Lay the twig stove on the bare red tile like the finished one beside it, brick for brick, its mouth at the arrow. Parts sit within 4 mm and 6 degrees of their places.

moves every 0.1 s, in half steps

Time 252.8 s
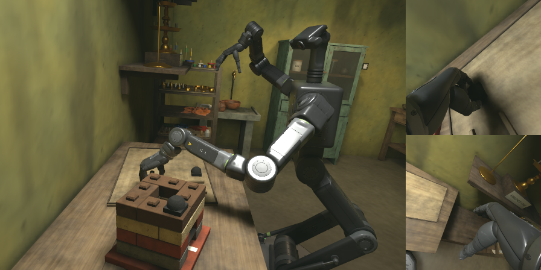C518 R541518596500600500403500524096t515488623i521606624m504606625r487607622l472604602e593511651 L465620473500600500600500504022t515478624i515426625m506456569r491460561l479461555e558586436

L503450497t504464487i505538485m500500497r500500497l500499498
L504432493t503469490i504534488m500500497l500500498
L504416482500502500500t503473492i502530491m500500497r500500497l500500498
L504402474500504500500t503476493i503527492m500500497l500499498e487456478
L506398458500506500500t502479495i504523494r499499498
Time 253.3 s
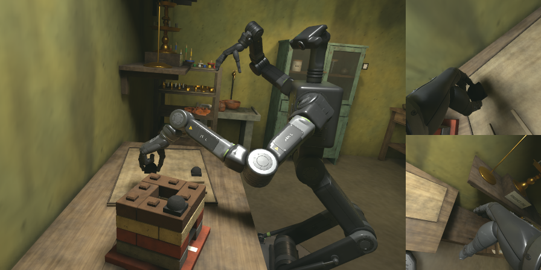C518 R541518596500600500403500524096t515488623i521606624m504606625r487607622l472604602e593511651 L466601469499600500600501503023t516479624i514426625m506456564r491460558l479460552e555579433

L508400446500508500500t502481495i504521495m500499498l500499499
L510408430500512500500t502480495i503523494r499499499l500499499
L510416420500512500500t502477494i503525493m500499499r500498499
L512428412500514500500t502471491i504531490
L513438407500514500500t503468490i505533489
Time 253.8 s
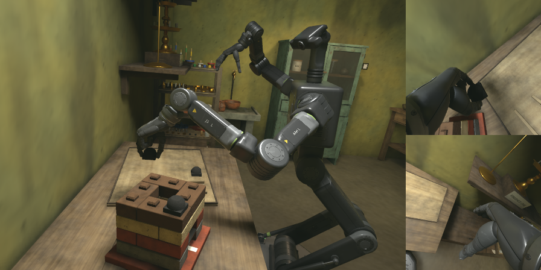C518 R541518596500600500403500524096t515488623i521606624m504606625r487607622l472604602e593511651 L468581450499600500600501492024t516479624i516427625m506455563r490458556l478458551e557568423

L515448401500514500500r500499499
L514456396500516500500t502468490
L515464393498516500500t504467489i501533487
L515474393498516500500
L514484394500516500500t508467489i496534487
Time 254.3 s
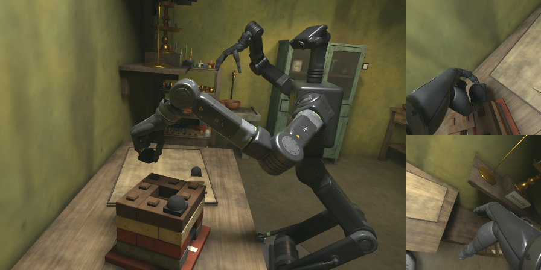C518 R541518596500600500403500524096t515488623i521606624m504606625r487607622l472604602e593511651 L471572423500600500598500479020t509478623i531430625m506455563r490457556l478458551e563560416

L515492399500516500500t512459483i491539481
L514500413498514500500t515457481i494543478
L512506431498510500500t513458482i501541481
L506512454498506500500t508462486i504536486
L504512474500504500500t501469490i504532490
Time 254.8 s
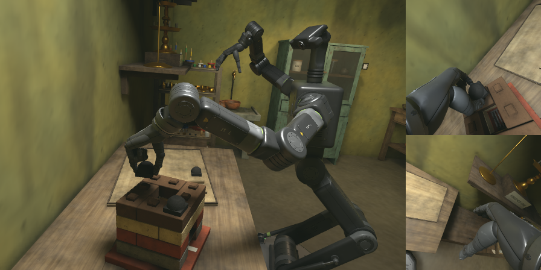C518 R541518596500600500403500524096t515488623i521606624m504606625r487607622l472604602e593511651 L473574404500600500595500470023t524479624i515427625m506455563r490457556l478458551e563556414

L502508490t497473492i503528492
Lt496477494i504524494
L503498503498500501500t495481495i503520495
L503496503t496483496i503518496
hold
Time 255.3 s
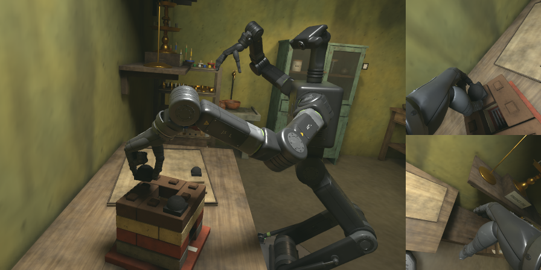C518 R541518596500600500403500524096t515488623i521606624m504606625r487607622l472604602e593511651 L473575404500600499595500469024t518480624i514427625m506455563r490457556l478458551e564556414

Lt499479495i504522494
Lt500474493i504527492
Lt501471492i505529491
Lt501469491i505531490
L501496504
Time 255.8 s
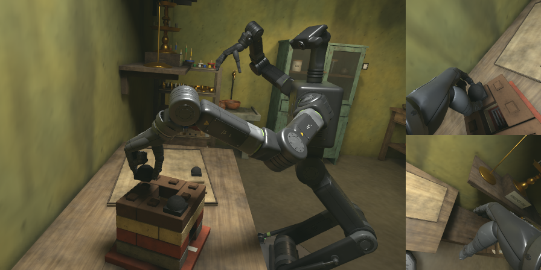C518 R541518596500600500403500524096t515488623i521606624m504606625r487607622l472604602e593511651 L473575404500600499595500469024t517480624i517427625m506455563r490457556l478458551e564556414

Lt502468490i503532489
hold
Lt503469490i502531489
hold
L502504499502500499500
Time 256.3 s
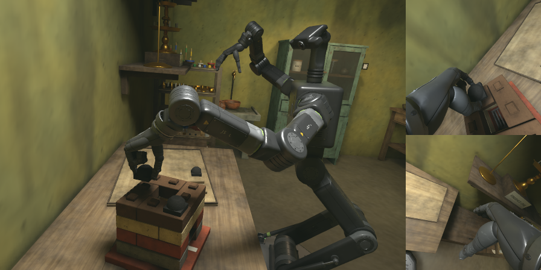C518 R541518596500600500403500524096t515488623i521606624m504606625r487607622l472604602e593511651 L473575404500600499595500469024t516480624i516427625m506455563r490457556l478458551e564556414

L501516496
L499524496502502499500t504470491i503529490
L500524498t504472492i503528491
L502518500t503473493i503527492
L504512501t502474493i503526492
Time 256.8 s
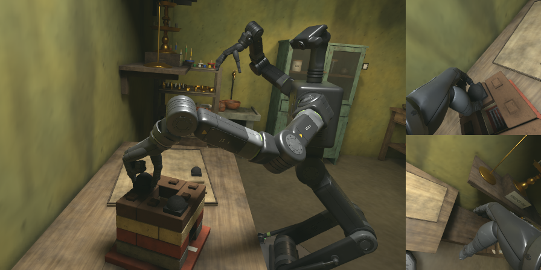C518 R541518596500600500403500524096t515488623i521606624m504606625r487607622l472604602e593511651 L473581403501600501595500468024t517480624i516427625m506455563r490457556l478458551e563558415

L504508501t501475493i502525493
L501506502i502524493
L501502502
hold
Lt501476494
hold
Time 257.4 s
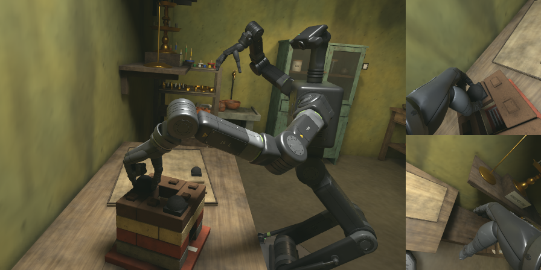C518 R541518596500600500403500524096t515488623i521606624m504606625r487607622l472604602e593511651 L473582403500600501595500468024t517480624i514427625m506455563r490457556l478458551e564559414

Li504523494
Lt501482496i503517496
Lt500494499i501506499
L501498502t500501500i499500500
L500496502500500500500t500501500i499499500
L501492502t500501500i500498500
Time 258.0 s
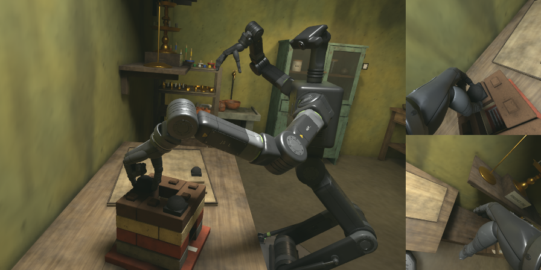C518 R541518596500600500403500524096t515488623i521606624m504606625r487607622l472604602e593511651 L473582403501600501595500468027t517483624i514426625m506455563r490457556l478458551e564559414

L501486502t500501500i500498500
L504476507t500505500i500495500m500500502r500501501l500501501
L510464521500498500500t499509500i500492500m500501506r500503503l501503503
L515458540500494500500t499506500i501493500m500502507r500502506l500502505
L524466565500492500500m500501507
